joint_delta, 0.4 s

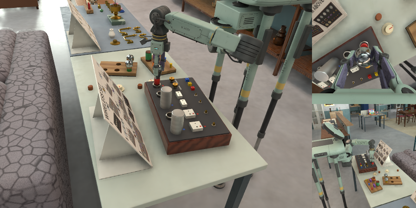R joints -76 107 69 123 65 97 -15, 586 63 164, 0 0 -100, -60 -80 0, 45. Torso joints 615. Base. Camera 960 1015 727, -29 -75 -60, -94 34 3

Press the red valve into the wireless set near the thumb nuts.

R499493511508511493498491 B500500500
